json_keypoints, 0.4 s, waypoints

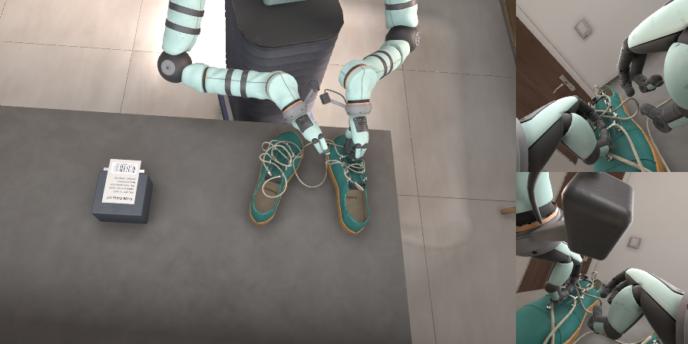R 529 -25 85, 50 49 -71, 84 -8 53, 7, tips 14 25 91, 15 54 92, 6 36 62. L 550 37 65, 32 -14 -94, -95 -5 -32, 0, tips 15 -31 90, 16 -43 92, 6 -38 55. Base. Camera 917 -355 1014, -36 14 -92, 23 97 6
{"right": {"points": [468.9, -83.4, 170.3, 517.3, -23.5, 77.3, 540.4, -25.7, 91.9], "thumb": [14.3, 25.0, 90.8], "index": [14.6, 53.7, 91.7], "middle": [5.6, 36.3, 62.3]}, "left": {"points": [511.3, 54.0, 177.1, 540.7, 36.4, 61.7, 559.6, 37.4, 68.0], "thumb": [14.9, -31.4, 90.4], "index": [16.0, -42.6, 91.7], "middle": [5.7, -37.6, 54.9]}, "base": [0.0, 0.0, 0.000]}

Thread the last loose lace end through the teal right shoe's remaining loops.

{"right": {"points": [468.9, -83.3, 170.2, 517.3, -23.4, 77.1, 540.6, -25.6, 91.9], "thumb": [14.4, 24.9, 90.9], "index": [14.2, 54.3, 91.8], "middle": [5.6, 36.3, 62.5]}, "left": {"points": [513.7, 55.0, 177.9, 542.5, 38.0, 62.2, 561.4, 38.4, 68.6], "thumb": [15.2, -34.8, 88.7], "index": [16.9, -39.1, 89.6], "middle": [5.7, -37.7, 54.9]}}
